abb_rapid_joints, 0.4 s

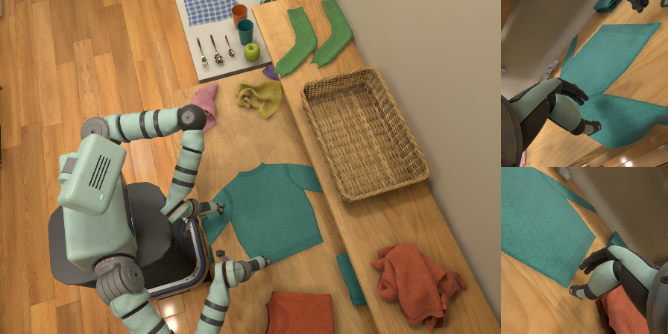R joints 31 72 -22 131 73 -88 77, 467 -272 861, 0 0 -100, 99 11 0, 34, tips 12 16 105, 18 62 106, 3 63 105. L joints 112 18 -95 121 98 -113 174, 363 -55 864, 0 1 -100, -99 -11 0, 44, tips 12 -11 104, 18 -68 105, 4 -68 105. Torso joints 185. Base. Camera 447 -425 2130, 7 37 -93, 96 -27 -4
T_ROB_R: MoveAbsJ [31.1,71.5,-22.3,130.5,72.6,-88.4,76.5], vmax, fine, tool0;
T_ROB_R: g_MoveTo 33.6;
T_ROB_R: Set_thumb [12.4,16.4,104.6];
T_ROB_R: Set_index [17.8,62.4,105.5];
T_ROB_R: Set_middle [3.5,62.7,105.0];
T_ROB_L: MoveAbsJ [112.3,18.3,-94.9,121.0,98.0,-113.4,173.6], vmax, fine, tool0;
T_ROB_L: g_MoveTo 44.4;
T_ROB_L: Set_thumb [12.3,-11.3,104.1];
T_ROB_L: Set_index [17.7,-68.3,105.2];
T_ROB_L: Set_middle [3.5,-68.2,104.9];
Set_torso [184.5];
Set_base [0.0,0.0,0.0];

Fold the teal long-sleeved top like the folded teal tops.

T_ROB_R: MoveAbsJ [31.3,69.5,-23.8,129.3,70.7,-88.2,75.6], vmax, fine, tool0;
T_ROB_R: g_MoveTo 33.5;
T_ROB_R: Set_thumb [12.5,16.2,104.6];
T_ROB_R: Set_index [17.7,62.5,106.0];
T_ROB_R: Set_middle [3.5,62.8,105.0];
T_ROB_L: MoveAbsJ [126.3,13.6,-106.7,120.0,93.8,-91.6,173.0], vmax, fine, tool0;
T_ROB_L: g_MoveTo 44.5;
T_ROB_L: Set_thumb [12.4,-10.9,104.1];
T_ROB_L: Set_index [17.6,-68.5,105.3];
T_ROB_L: Set_middle [3.6,-68.3,104.9];
Set_torso [185.6];
Set_base [-0.1,-0.1,0.0];
